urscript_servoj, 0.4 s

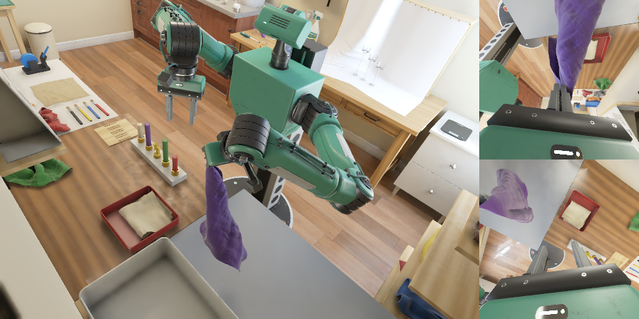R joints 126 0 -97 62 123 -97 23, 590 96 1249, 7 6 -100, 64 -77 0, 51. L joints 98 46 -63 78 125 -109 121, 594 258 1215, -19 -54 -82, 94 -33 0, 2. Torso joints 579. Base. Camera 988 639 1727, -58 -46 -67, -71 69 14
servoj([2.2049, 0.0080, -1.6861, 1.0866, 2.1502, -1.6850, 0.4016]) # right
rq_move(138) # right
servoj([1.7033, 0.7954, -1.0927, 1.3660, 2.1751, -1.9060, 2.1077]) # left
rq_move(251) # left
set_torso([0.579])
set_base([0.000, 0.000, 0.0000])

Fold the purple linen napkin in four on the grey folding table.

servoj([2.2211, 0.0257, -1.7076, 1.1025, 2.1609, -1.6842, 0.5295]) # right
servoj([1.7746, 0.7814, -1.1826, 1.3469, 2.1987, -1.9231, 2.0065]) # left
rq_move(255) # left
set_base([0.000, 0.000, -0.0002])
